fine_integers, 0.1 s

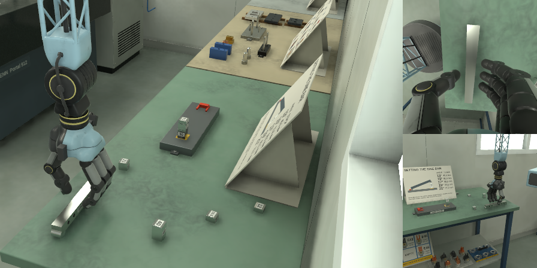R 514 -78 53, -1 0 -100, 95 -32 -1, 43, tips 0 -33 175, 30 33 178, 0 33 178, -30 33 177. Base. Camera 689 -922 709, 10 86 -51, 99 -7 8
51350,-7843,5281,-25486,-18307,63,4289,0,-3321,17522,3034,3262,17761,0,3298,17800,-3034,3315,17740,0,0,0

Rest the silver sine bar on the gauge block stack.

51326,-8142,3368,-25513,-18324,55,4275,0,-3521,17622,3034,3262,17861,0,3127,17801,-3034,3261,17766,1,0,-3
